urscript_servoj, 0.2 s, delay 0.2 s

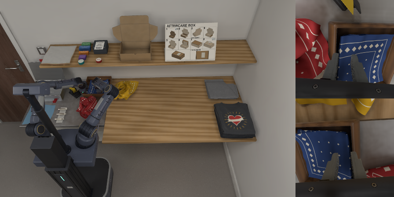R joints 25 54 43 86 -78 50 -42, 628 -192 896, 40 3 -91, -91 0 -40, 22. L joints -13 65 25 70 -67 51 -28, 630 -43 897, 40 -4 -91, 91 -1 40, 23. Torso joints 517. Base. Camera -847 -708 2449, 66 3 -75, 1 -100 -3
servoj([0.4343, 0.9389, 0.7578, 1.5007, -1.3572, 0.8677, -0.7379]) # right
rq_move(203) # right
servoj([-0.2204, 1.1262, 0.4354, 1.2191, -1.1690, 0.8957, -0.4893]) # left
rq_move(201) # left
set_torso([0.517])
set_base([0.000, 0.000, 0.0000])

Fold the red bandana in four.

servoj([0.4385, 0.9134, 0.7678, 1.5160, -1.3386, 0.8778, -0.7422]) # right
servoj([-0.2246, 1.1021, 0.4397, 1.2385, -1.1602, 0.9062, -0.4853]) # left
